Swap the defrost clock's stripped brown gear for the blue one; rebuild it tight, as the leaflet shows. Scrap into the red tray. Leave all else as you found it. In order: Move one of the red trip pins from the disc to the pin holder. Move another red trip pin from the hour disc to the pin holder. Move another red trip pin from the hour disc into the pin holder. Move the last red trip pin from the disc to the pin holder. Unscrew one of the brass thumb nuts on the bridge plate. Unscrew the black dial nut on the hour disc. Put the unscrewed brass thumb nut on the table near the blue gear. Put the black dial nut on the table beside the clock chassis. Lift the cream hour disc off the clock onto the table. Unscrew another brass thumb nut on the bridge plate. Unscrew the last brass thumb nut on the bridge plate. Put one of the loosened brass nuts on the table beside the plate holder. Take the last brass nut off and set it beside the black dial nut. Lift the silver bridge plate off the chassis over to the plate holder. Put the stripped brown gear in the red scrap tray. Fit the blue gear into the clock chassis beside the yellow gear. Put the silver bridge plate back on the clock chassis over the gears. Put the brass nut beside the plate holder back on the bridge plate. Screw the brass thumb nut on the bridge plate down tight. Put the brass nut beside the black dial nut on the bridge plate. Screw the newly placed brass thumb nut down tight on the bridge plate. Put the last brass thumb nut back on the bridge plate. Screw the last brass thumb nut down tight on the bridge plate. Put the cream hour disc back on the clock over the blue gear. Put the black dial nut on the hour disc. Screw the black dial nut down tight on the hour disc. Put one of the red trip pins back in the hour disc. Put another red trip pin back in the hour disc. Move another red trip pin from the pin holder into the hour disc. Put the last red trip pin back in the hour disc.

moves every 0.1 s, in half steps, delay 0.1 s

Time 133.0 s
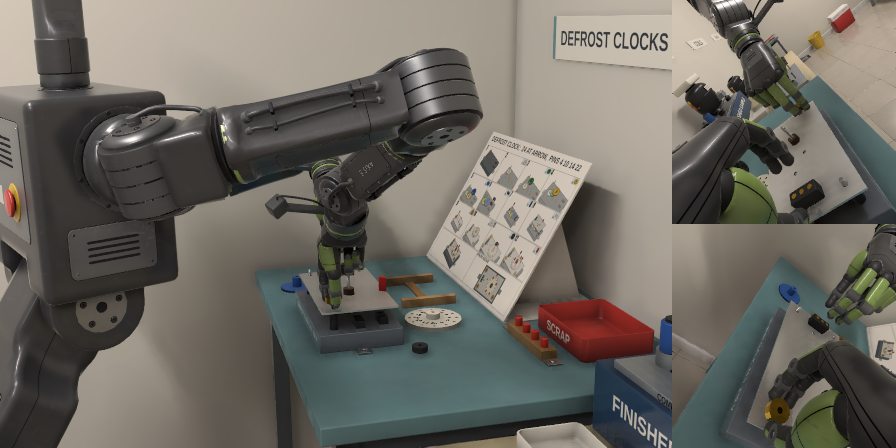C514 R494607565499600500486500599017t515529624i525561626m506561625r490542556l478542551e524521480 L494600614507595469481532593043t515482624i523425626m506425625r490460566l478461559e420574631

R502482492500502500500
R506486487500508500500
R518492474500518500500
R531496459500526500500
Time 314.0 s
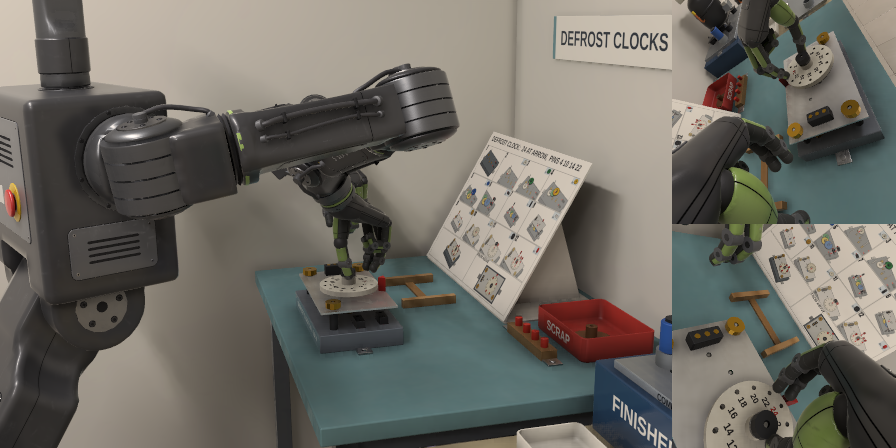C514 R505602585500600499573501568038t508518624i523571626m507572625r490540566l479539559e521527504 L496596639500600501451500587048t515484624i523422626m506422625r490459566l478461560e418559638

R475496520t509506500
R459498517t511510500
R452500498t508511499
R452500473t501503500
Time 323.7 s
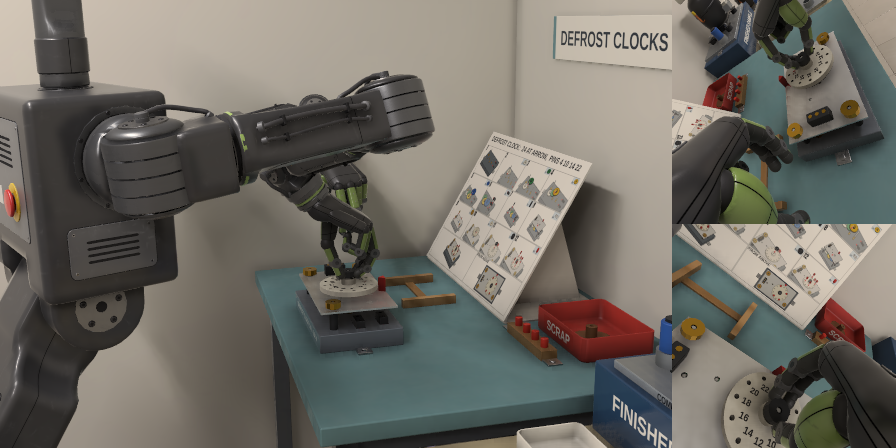C514 R501602583500600499599500517013t507532624i524561625m507560625r490543556l478541551e515530518 L496596639500600500451500587048t515484624i523422626m506422625r490459566l478461560e418559638

R500496500502510501500
R500496500500510500500t520534485
R500496500500510500500
R500496500502510501500t521534484i497483493
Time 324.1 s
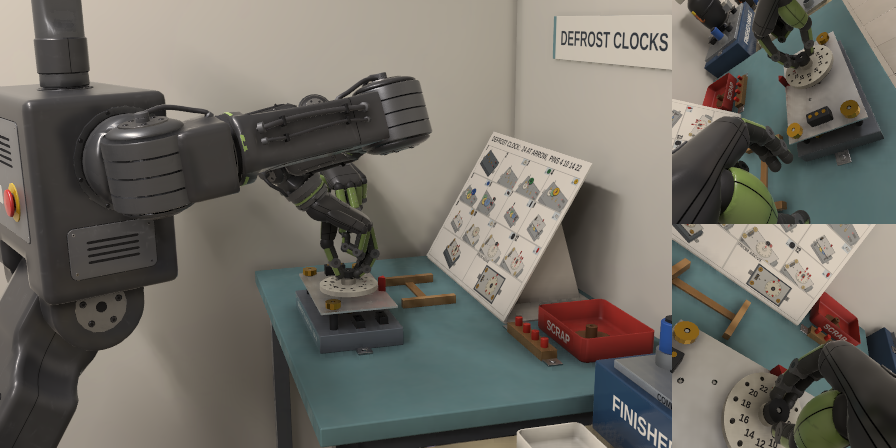C514 R501602583500600500599500511014t508532624i523561625m507560625r490543556l478541551e515531519 L496596639500600500451500587048t515484624i523422626m506422625r490459566l478461560e418559638

R499496502502510501500
R499498502500510500500
R499498502500510500500
R499498498500500500500t521535484
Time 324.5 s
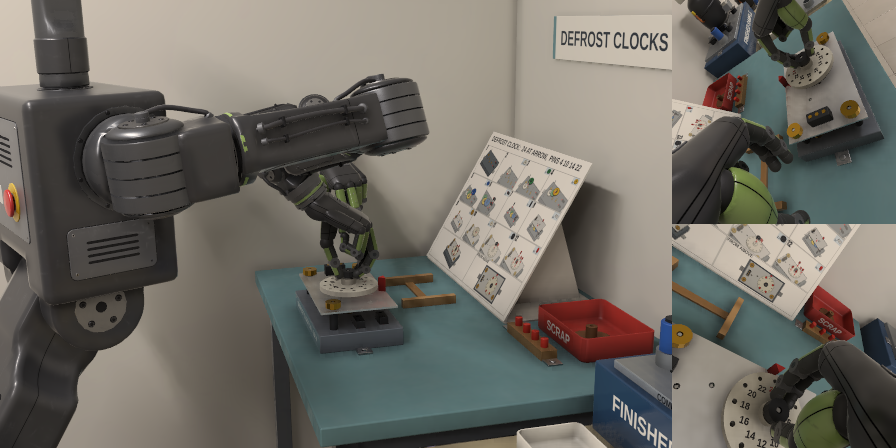C514 R501602583500600500600500504014t509531624i523561625m507560625r490543556l478541551e514531521 L496596639500600500451500587048t515484624i523422626m506422625r490459566l478461560e418559638

hold
Rt519534484i498481492m499491496
R500498508i498480492m499495498
hold
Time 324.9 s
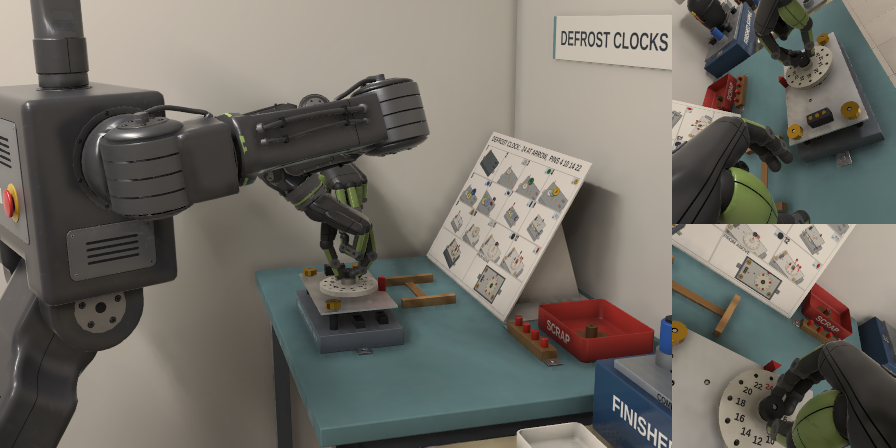C514 R501602582500600499600500504011t514532624i522563626m506553622r490543556l478541551e514531520 L496595639500600501451500587048t515484624i523422626m506422625r490459566l478461560e418559638

R500498500500500500500
Rm500497499
Rt515533484i498478491m501500500
R501498504m500503501
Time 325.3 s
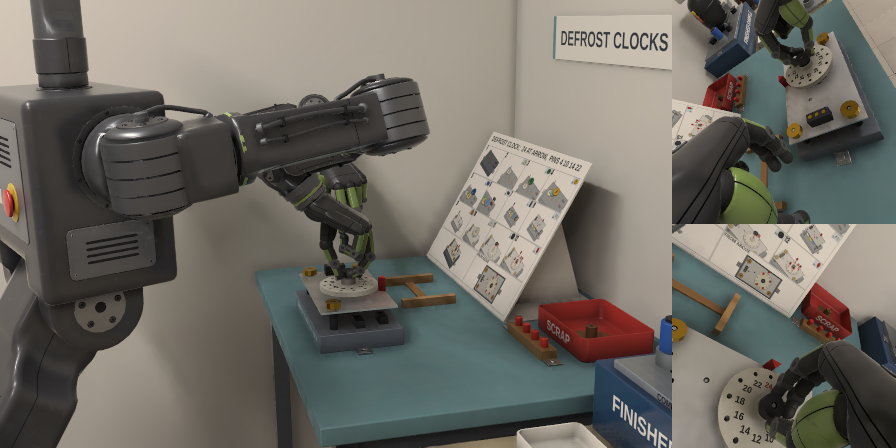C514 R501602581500600498600500505009t515533624i523564626m506551621r490543556l478541551e515531520 L496596639500600500451500587048t515484624i523422626m506422625r490459566l478461560e418559638

hold
R500498506t509518494i497487496m500500501
R500498513502498501500t501502500i498499500m500498500
R500496513t500498500i499502500m500500499
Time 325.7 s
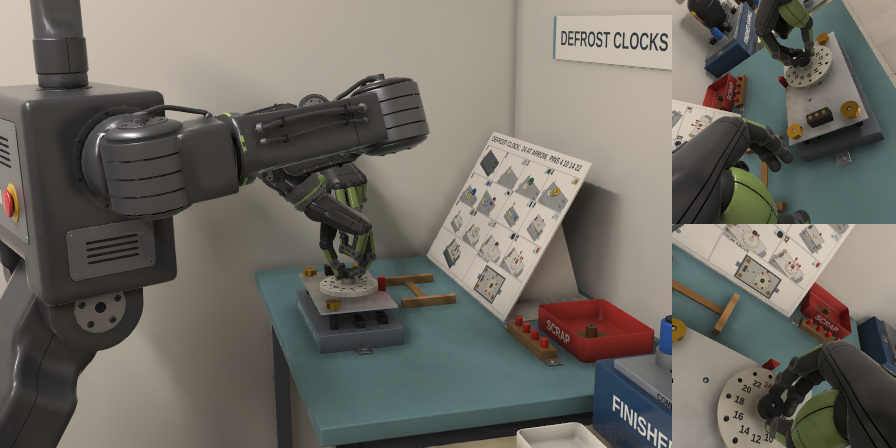C514 R501602581500600498600500504010t515533624i524564626m506552622r490543556l478541551e515531520 L496596639500600501451500587048t515484624i523422626m506422625r490459566l478461560e418559638

R499496510502496499500t501497500i500504500m500503500
Rt502493500i500509500m501513501r500499502l500499502
R498496508502496501500t503490499m501520502r500499504l500499503
R497496503502494501500t503491499i500504500m501521502r500497504
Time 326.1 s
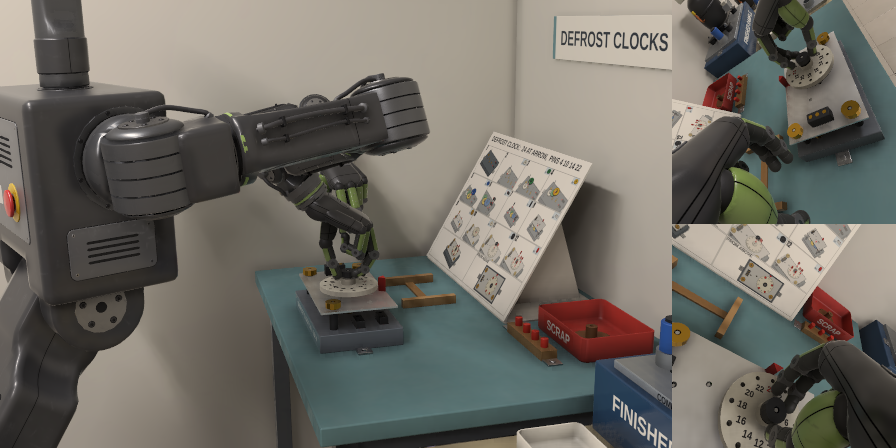C514 R501602583501600499600499506024t514525625i524570626m506560623r490542557l478541552e514531520 L496596639500600501451500587048t515484624i523422626m506422625r490459566l478461560e418559638

Rt501496500m500512502r500499505l501499505
R497490495t500501500m500502501
R499476496500498500500m500497501r500500503l500500503
R517470493t499506500i500493499m500491500r500500504l500499503
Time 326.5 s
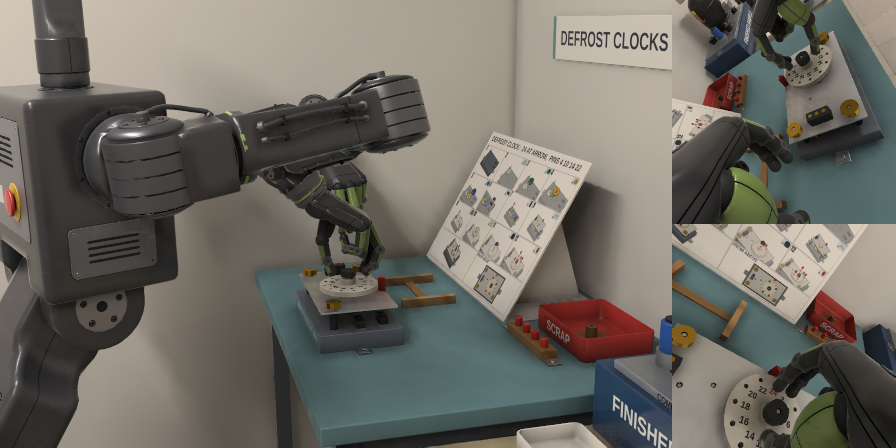C514 R501601583501600500600499509038t516520624i524572626m506574625r490540562l478540557e515530520 L496596639500600500451500587048t515484624i523422626m506422625r490459566l478461560e418559639

R552476488500494500500m500490500
R582484483500492500500i500494500m500495500
R600492480500490500500t500503500i500497500m500497500
R605498477502490501500t500503500
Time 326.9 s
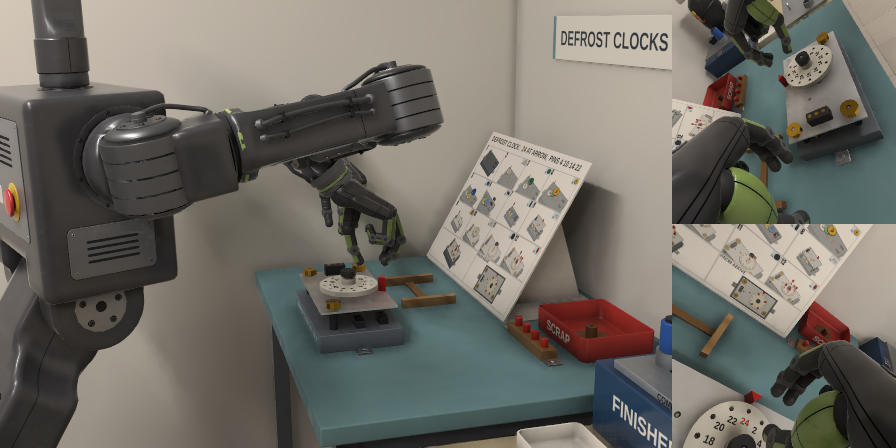C514 R514596581501600499599499513025t515525624i524565625m506565625r490540566l478539560e518527512 L496596639500600500451500587048t515484624i523422626m506422625r490459566l478461560e418559638

R607498478502490501500t500504500
R606496480500490500500t500502500i500498500m500499500
R604496479500490500500t501511497i499494498m500494498r500500498l501501498
R604496479502490499500t500504499i500498499m500498499r501500500l501500500
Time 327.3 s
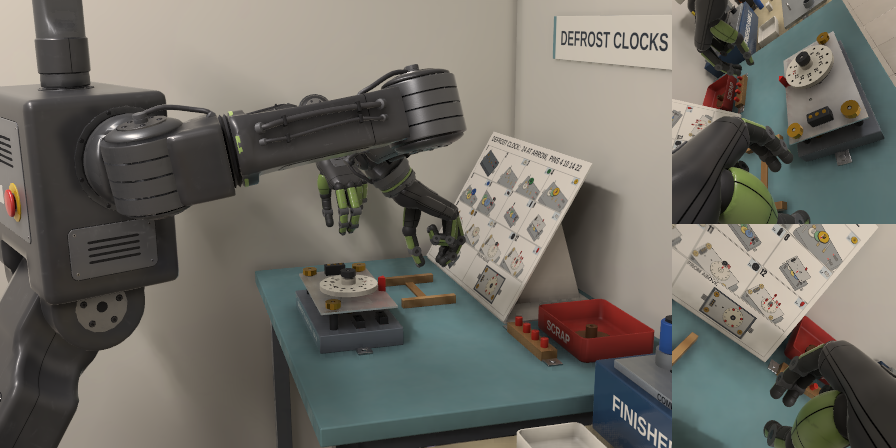C514 R540597576500600500598500522017t515531624i524562625m506563625r490540566l478539559e523527497 L496596639500600500451500587048t515484624i523422626m506422625r490459566l478461560e418559638

R606498480502490499500t500499501i500502501m500501501r500500501
R602506481502490501500r500500501l500500501
R596520481500490500500i500502501m500502501
R577542486501492498500t500499500
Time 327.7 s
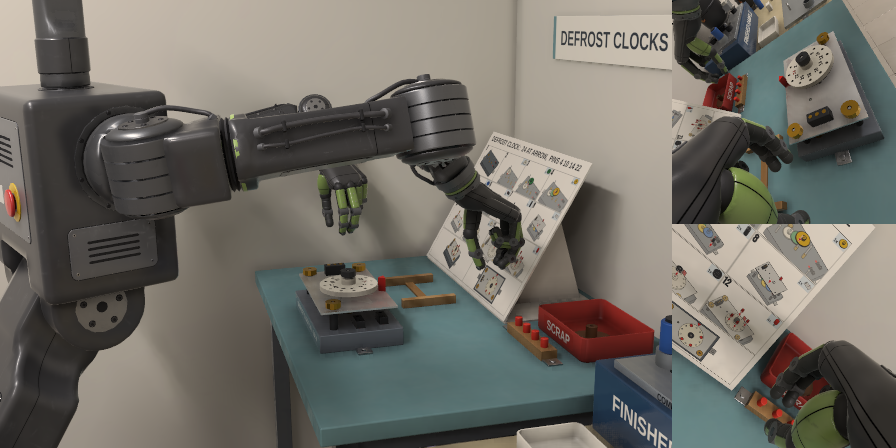C514 R563599572499600500596501530019t515530625i524564626m506564626r490540566l479539560e525531491 L496596639500600501451500587048t515484624i523422626m506422625r490459566l478461560e418559638

R542568492
R513576498
R500560500
R496534501
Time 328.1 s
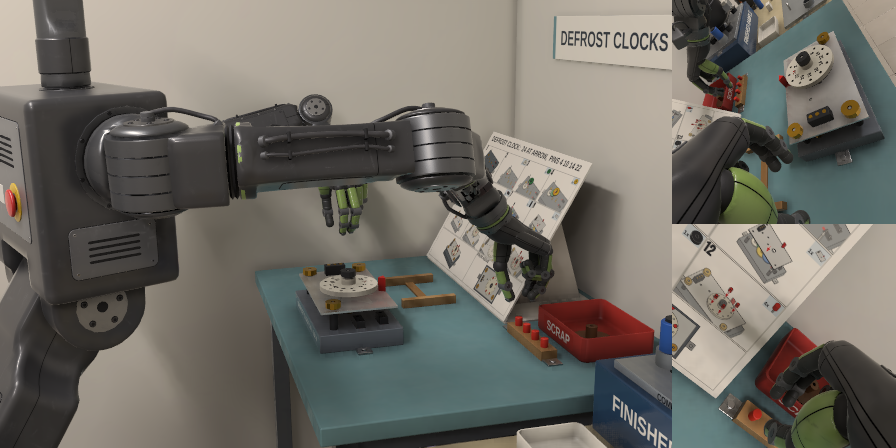C514 R569612571500600500595500531019t515530624i524564626m506564625r490540566l479539560e525538492 L496596639500600501451500587048t515484624i523422626m506422625r490459566l478461560e418559638

hold
hold
hold
hold
R498510501
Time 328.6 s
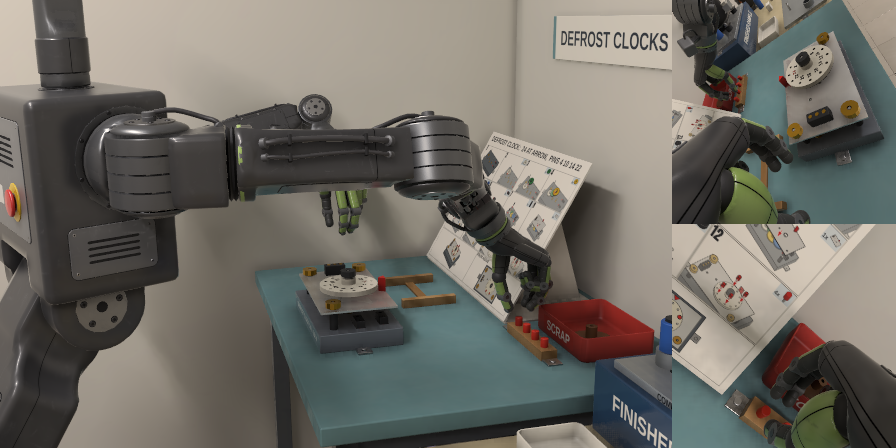C514 R569615572500600501595500531019t515530624i524564626m506564625r490540566l479539560e525540493 L496596639500600501451500587048t515484624i523422626m506422625r490459566l478461560e418559639

R497522503
R497526503
R499520502
R498512499
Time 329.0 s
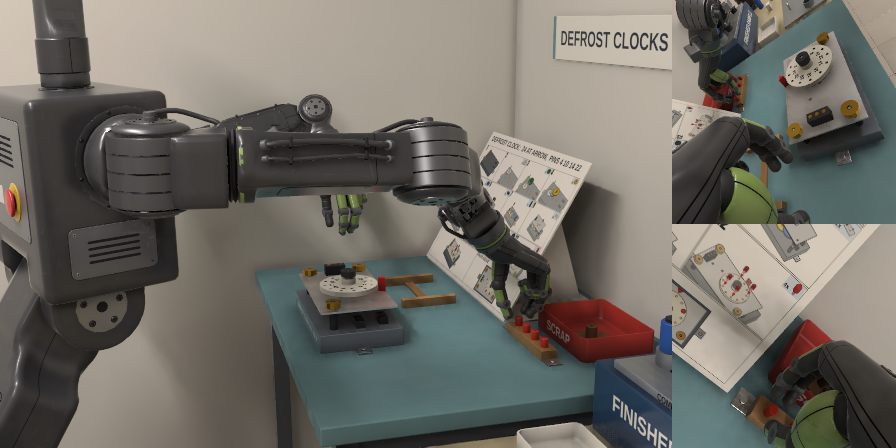C514 R569620573500600501595500531019t515530624i524564626m506564625r490540566l479539560e524543495 L496596639500600500451500587048t515484624i523422626m506422625r490459566l478461560e418559638

R499504498t500505500i500494500m500495500
hold
Ri500494500m500495500
R499498498t500504500i500494500m500494500
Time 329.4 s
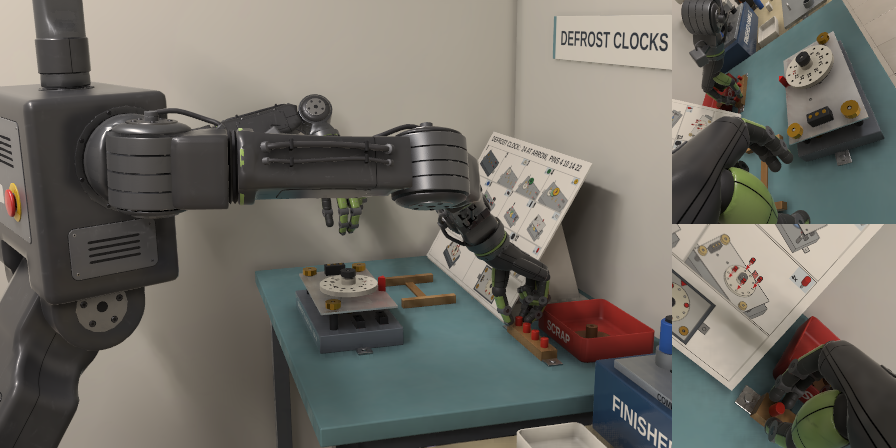C514 R569621573500600501595500531012t515533624i524559626m506560626r490540566l479539560e524544495 L496596639500600501451500587048t515484624i523422626m506422625r490459566l478461560e418559638

Rt500504500i500494500m500495500
Rt500504500i500493500m500494500
Rt500503499i499497499m500498499
R497498497500498500500t501508497i498496497m499496497r500500498l500500498
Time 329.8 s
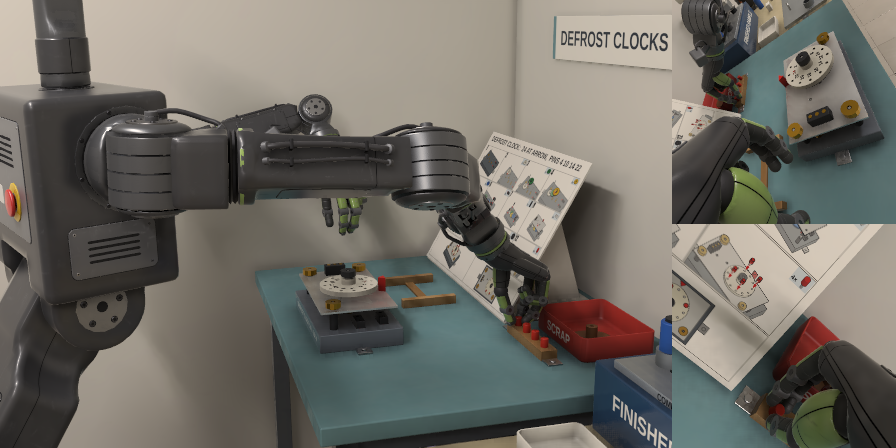C514 R569621573500600501595500531004t515535625i525554627m507556627r490540566l479539560e524544495 L496596639500600500451500587048t515484624i523422626m506422625r490459566l478461560e418559639

Rt501513495i498495497m499495496r500500497l501500497
R499498498i498494497r500500497
Rt501507498i499495498m500496498r500500497l501501497
Rr500500497
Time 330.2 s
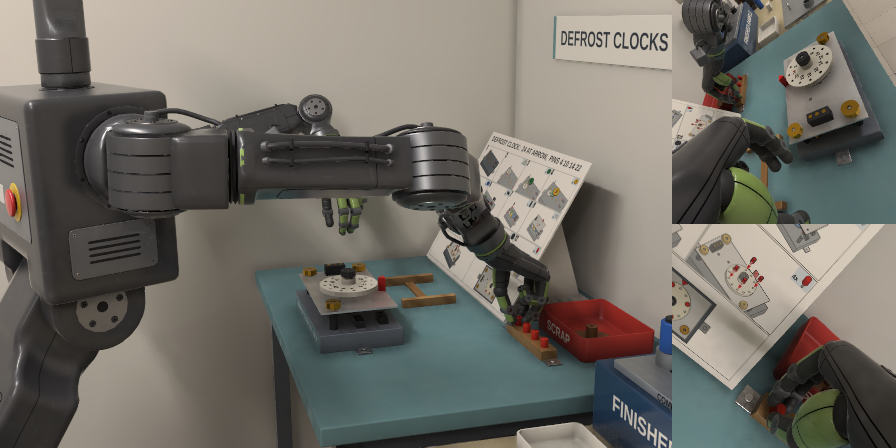C514 R569621572500600501595500532003t515537624i524555626m506556625r490540563l479539557e524544495 L496596639500600500451500587048t515484624i523422626m506422625r490459566l478461560e418559638

Rr500500497l500500498
Rr500500497l500500498
R498492499
R499486498r500501497l500501498
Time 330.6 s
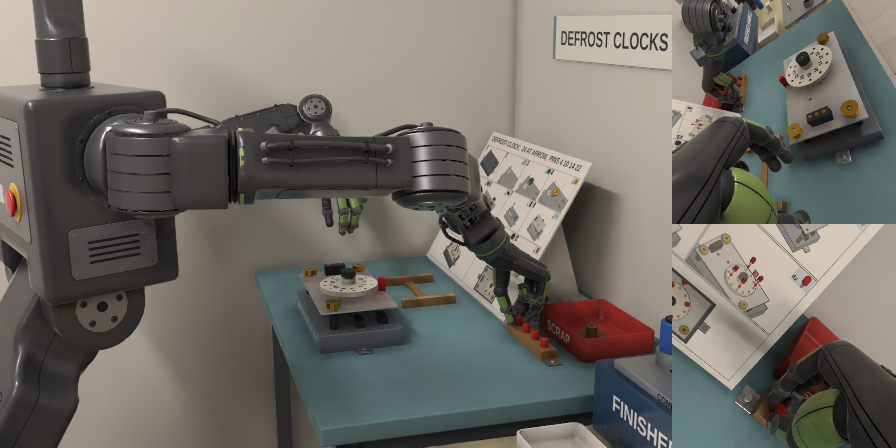C514 R569621572500600501595500532003t515537624i524555625m506556625r490540559l479540554e524543495 L496596639500600500451500587048t515484624i523422626m506422625r490459566l478461560e418559639

R499482498
R497478497
R496470499t500507497r499501499l500501499
R498460499
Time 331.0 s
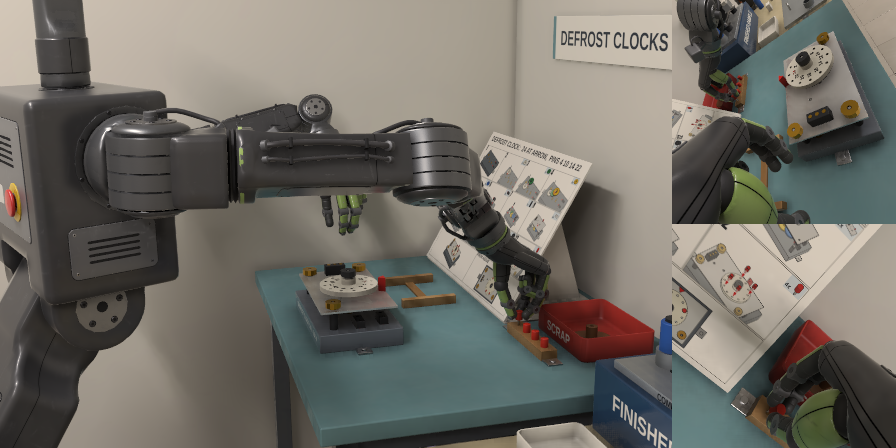C514 R569618572500600501595500532003t515537624i524554625m506556625r490541557l479541552e525542494 L496596639500600500451500587048t515484624i523422626m506422625r490459566l478461560e418559639

R499436498
R495416496r500501499
R480406498
R456412501
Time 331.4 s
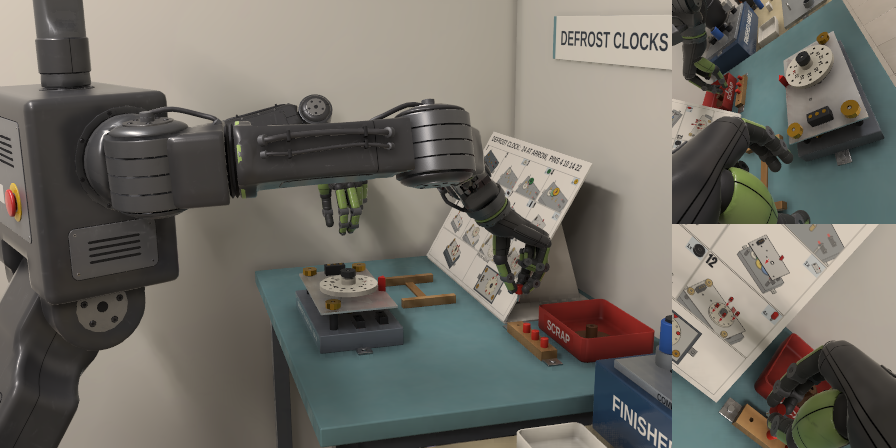C514 R569605572500600501595500532003t515537623i524554625m506556625r490542557l478542552e525535492 L496596639500600500451500587048t515484624i523422626m506422625r490459566l478461560e418559638

R426442503498498501500t501509498r500501499l500500499
R403476504498496501500t501510497i499494498m500495498
R392494505500494500500t501511497e497482503
R390498504
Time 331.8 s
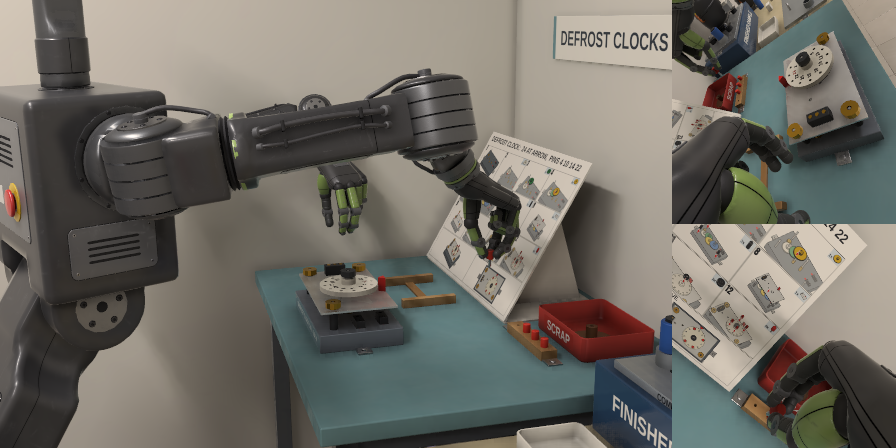C514 R551593573500600500594500534003t515537624i524554625m506556625r490543556l478542551e525526489 L496596639500600500451500587048t515484624i523422626m506422625r490459566l478461560e418559638

R390500504500496500500i498494498m500494497
R390500504499496502500
R393500503499496502500
R393500503499496502500
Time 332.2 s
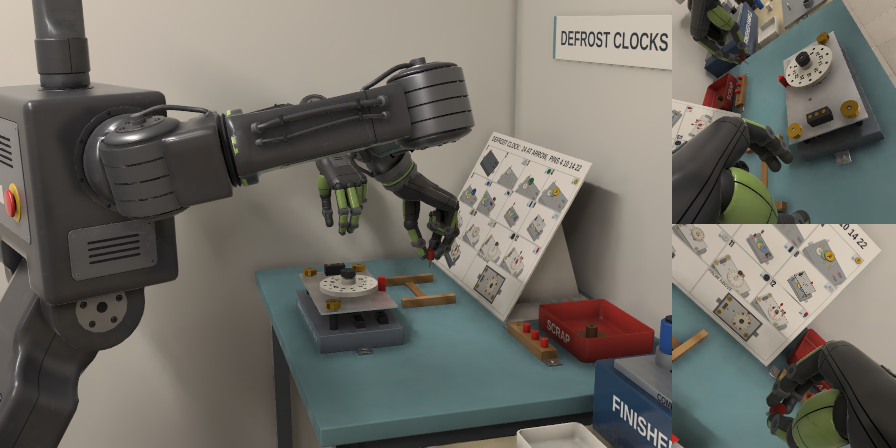C514 R530593575500600501593500536003t515537624i524554625m507556625r490543556l478542551e524525492 L496596639500600500451500587048t515484624i523422626m506422625r490459566l478461560e418559638

R401506503500496500500
R415516504498496499500
R449526501
R484530499
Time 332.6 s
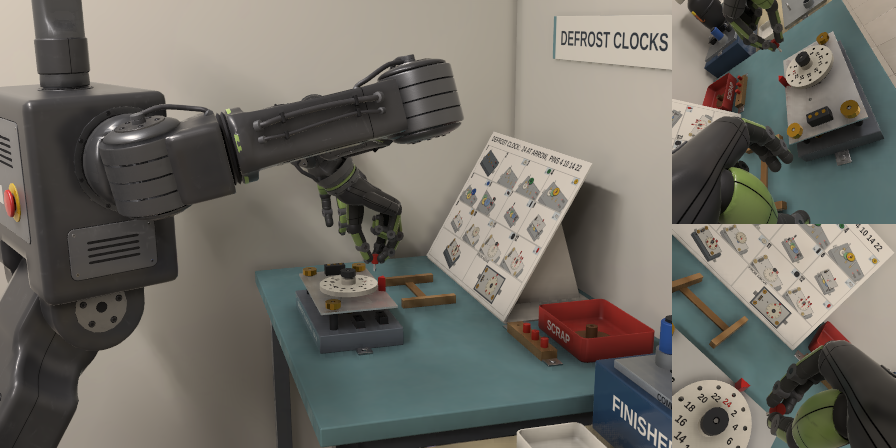C514 R509594576501600500592499539003t515537624i524554625m507556625r490543556l478542551e522525501 L496596639500600500451500587048t515484624i523422626m506422625r490459566l478461560e418559638

R501520498
R501506496
hold
hold
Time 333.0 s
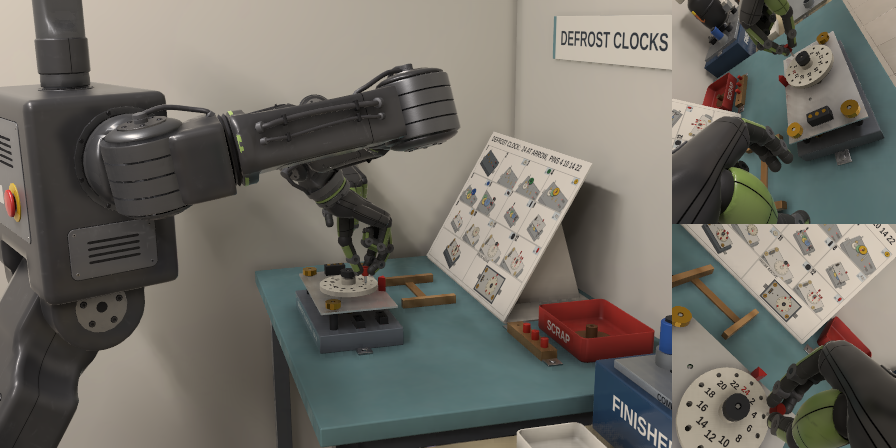C514 R507599576500600500592500539003t515537624i524554625m507556625r490543556l478542551e522527503 L496596639500600500451500587048t515484624i523422626m506422625r490459566l478461560e418559638

R497502497500500494500
R494508498499500489500
R496508501498500491500
R498506499
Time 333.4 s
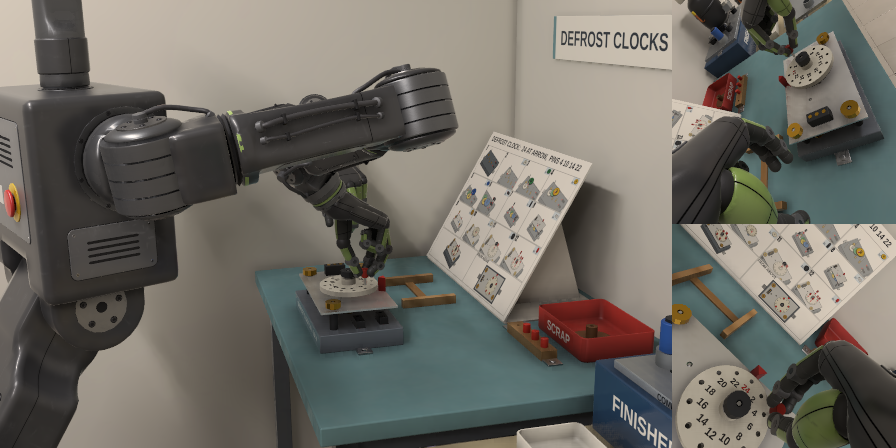C514 R507600576505600499592496539003t515537624i524554625m507556625r490543556l478542551e521528506 L496596639500600500451500587048t515484624i523422626m506422625r490459566l478461560e418559638

R501506496
R501506496
R501504496
R499504498
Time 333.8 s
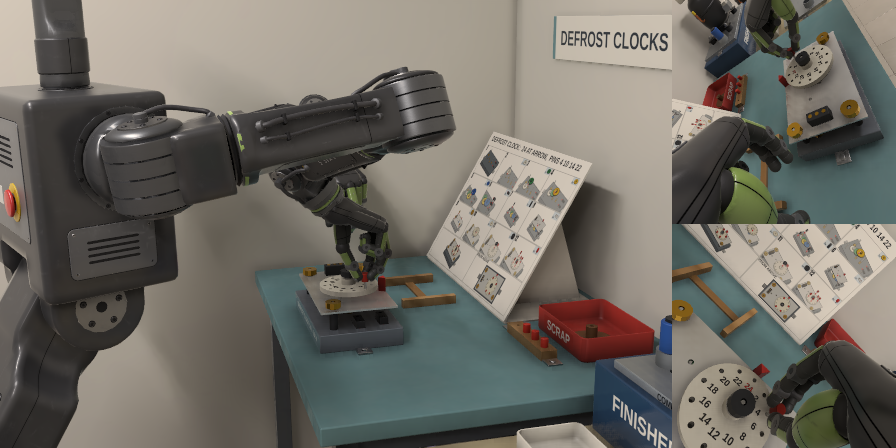C514 R507602576506600499592495539003t515537624i524554625m507556625r490543556l478542551e521528506 L496596639500600500451500587048t515484624i523422626m506422625r490459566l478461560e418559638

R499504498
hold
R499500498
hold
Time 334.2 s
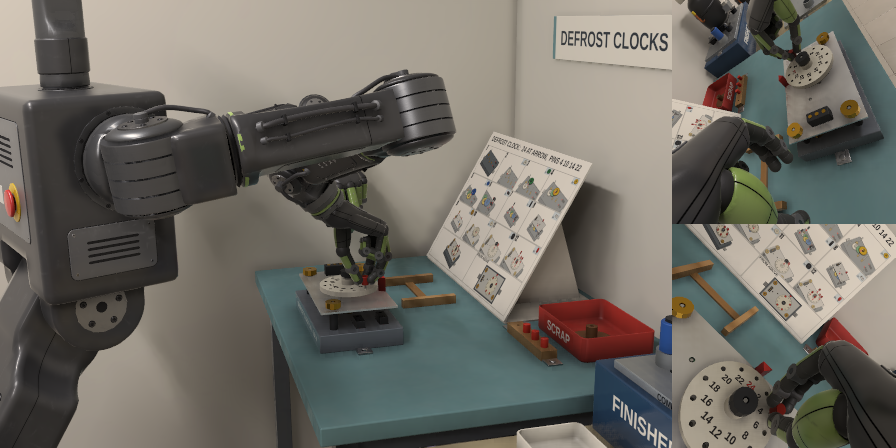C514 R507603576506600499592495539003t515537624i524554625m507556625r490543556l478542551e521529506 L496596639500600500451500587048t515484624i523422626m506422625r490459566l478461560e418559638

hold
hold
R499504498
R499508498t501508498i499496499m499495498
R499506498t500503499i500499499m500498499
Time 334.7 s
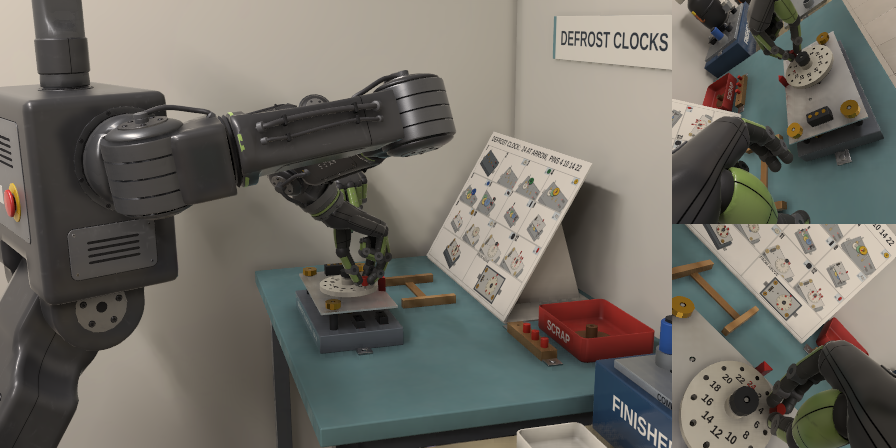C514 R507603576506600499592495539003t515537624i524554625m507556625r490543556l478542551e521529506 L496596639500600500451500587048t515484624i523422626m506422625r490459566l478461560e418559638

Rt500499500i500501500m500501500
Rt500497500i500503500m501503500
R499498498500502500500t500495500i500505500m500505500
Rt500492500i500510500m500508500r500498504l501499504
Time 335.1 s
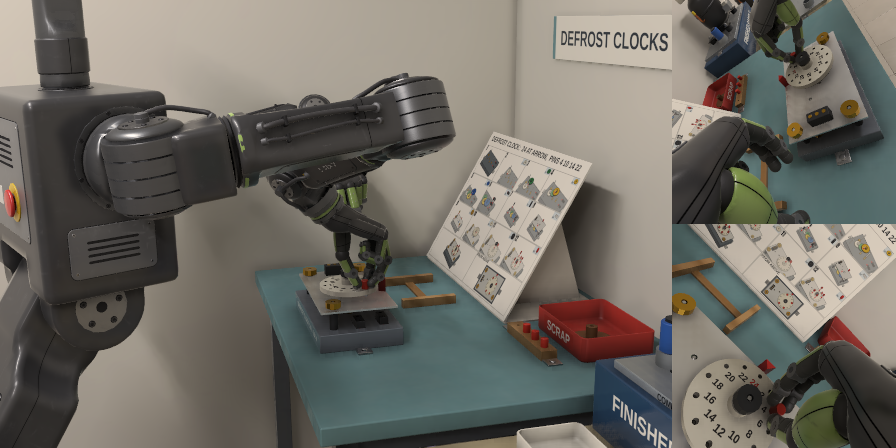C514 R507604576506600499592495539007t515535624i524556626m507558625r490543556l478542551e521530507 L496596639500600500451500587048t515484624i523422626m506422625r490459566l478461560e418559638

R501496498t500495500i500508500l500499503
R501484498t500498500i499504500m500503500r500498507l501498506
R503468497r500500504l500499503
R528462492r500500503
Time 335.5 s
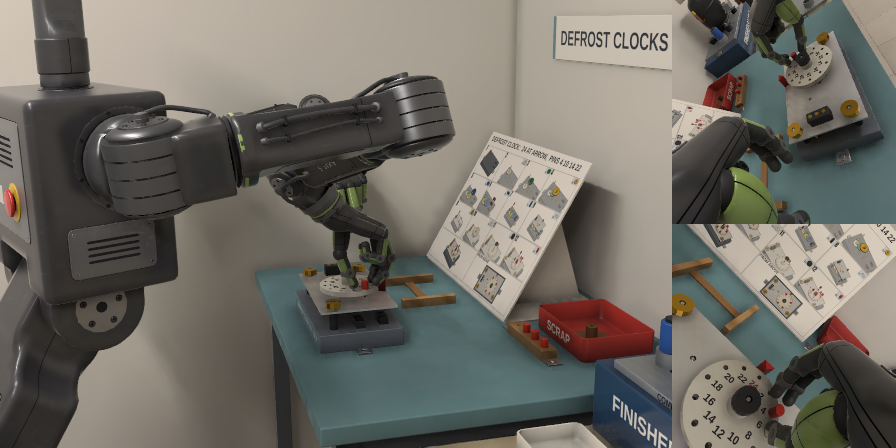C514 R507602576506600499592495538020t515529624i524564625m507565625r490541561l478540555e521528506 L496596639500600500451500587048t515484624i523422626m506422625r490459566l478461560e418559638

R557466484501502502500r500500502l500500502
R584478477501504502500r500500502
R597490475501504502500r500500502
R604498475501504502500r500500502l501500502
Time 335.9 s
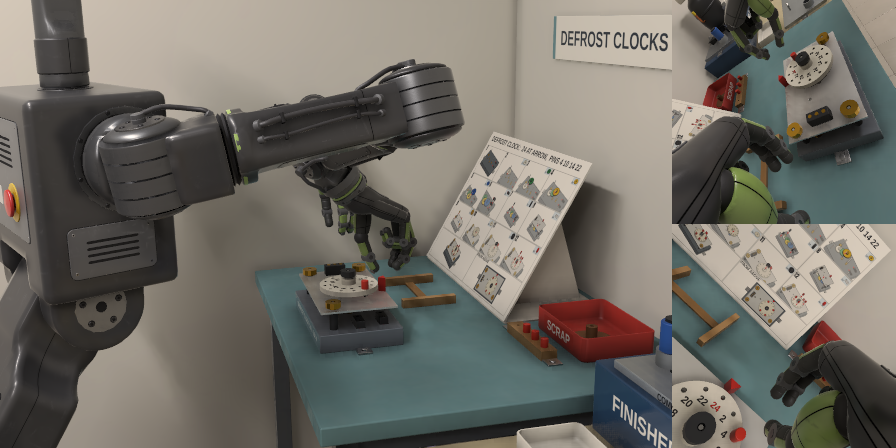C514 R518597573505600499593496537020t515529624i523564625m507564625r490541564l478539558e523526498 L496596639500600500451500587048t515484624i523422626m506422625r490459566l478461560e418559638

R604498475501504502500
R603498477501504502500r500499501
R603496477501504502500
R601496476501504502500e502502480
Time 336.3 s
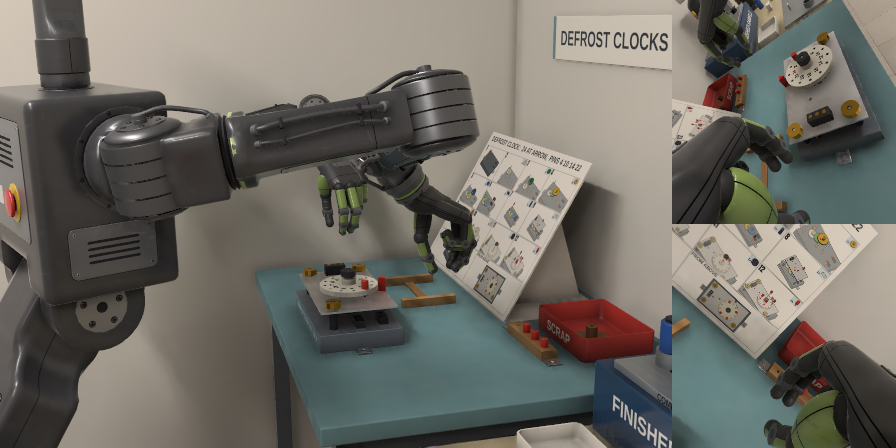C514 R541597569502600499594498534020t515529624i523564625m507564625r490541566l479539559e525527486 L496596639500600500451500587048t515484624i523422626m506422625r490459566l478461560e418559638

R601500476502504501500
R596514479502504501500
R584536479
R552560486500502500500
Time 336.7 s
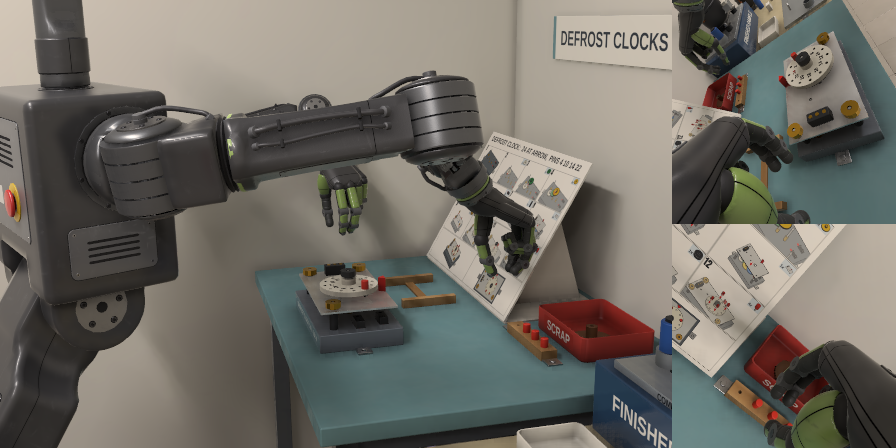C514 R565599563500600500595500531020t515529624i523564625m507564625r490540566l479539560e526530483 L496596639500600501451500587048t515484624i523422626m506422625r490459566l478461560e418559638

R520574496
R502564501
R496540501
R496518499
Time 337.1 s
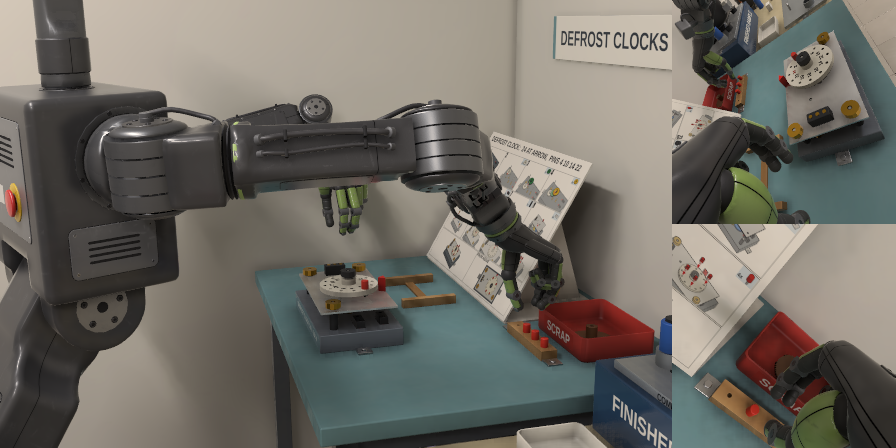C514 R571612562499600500595501531020t515529624i523564625m507564625r490540566l479539560e526537485 L496596639500600501451500587048t515484624i523422626m506422625r490459566l478461560e418559638

hold
hold
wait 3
R496498499
hold
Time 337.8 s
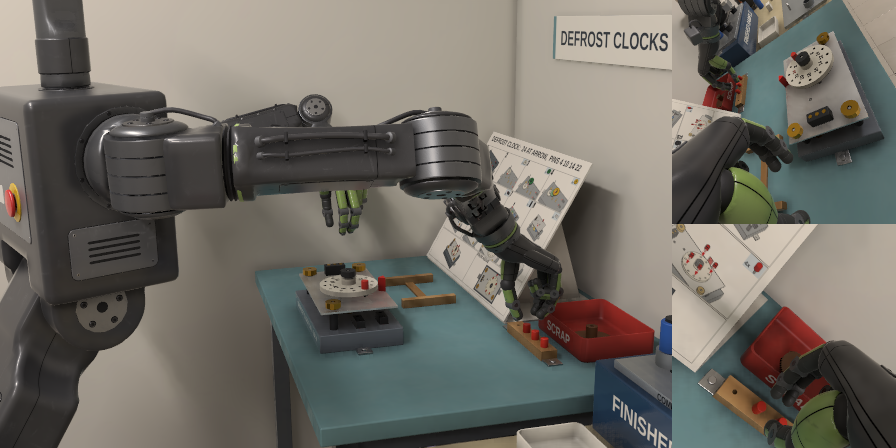C514 R570615562500600500595500531020t515529624i523564625m507564625r490540566l479539560e526538485 L496596639500600501451500587048t515484624i523422626m506422625r490459566l478461560e418559638

hold
hold
R498506508
R497516516
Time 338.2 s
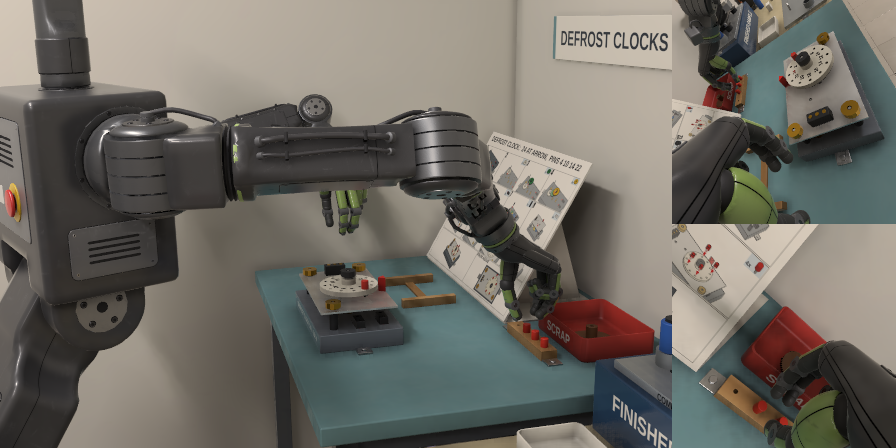C514 R570616563500600500595500531020t515529624i523564625m507564625r490540566l479539560e526539486 L496596639500600501451500587048t515484624i523422626m506422625r490459566l478461560e418559638

R498524514
R499522504
R499516498
Rt500504500i500495500m500495500
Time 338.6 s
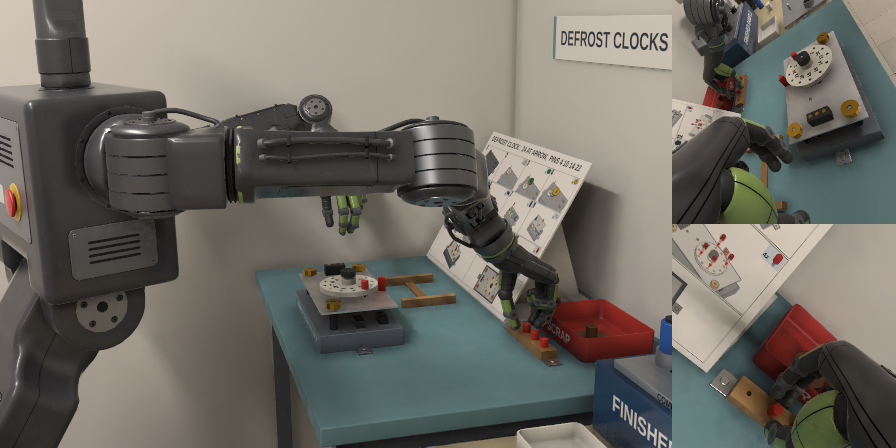C514 R570621565500600500595500531020t515529624i523564625m507564625r490540566l479539560e526542489 L496596639500600500451500587048t515484624i523422626m506422625r490459566l478461560e418559638

hold
R498498499i500495500m500495500
Rt500503500i500495500m500495500
R498498499502498501500t500503500i500495500m500495500
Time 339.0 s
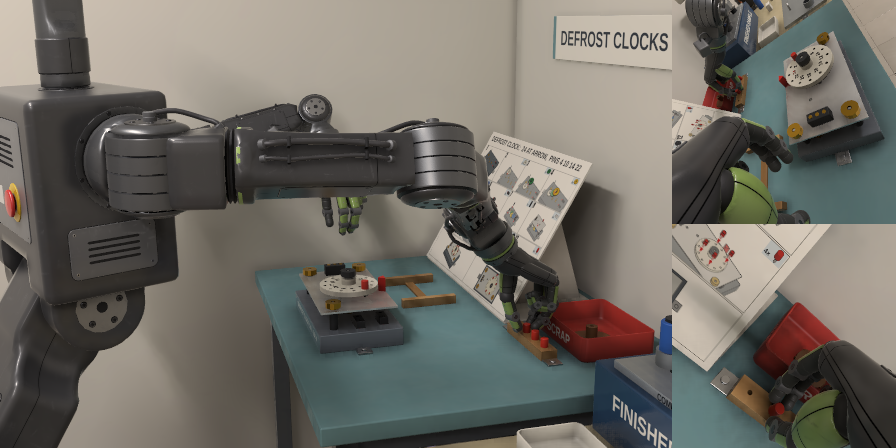C514 R570621565500600500595500531011t515533624i523559626m507559625r490540566l479539560e525542489 L496596639500600501451500587048t515484624i523422626m506422625r490459566l478461560e418559638

Rt500503501i500494500m500494500
R497498497m500499500
Rt500504498i500497498m499497498
Rt501509497i499496498m499495497r500500497l500500498
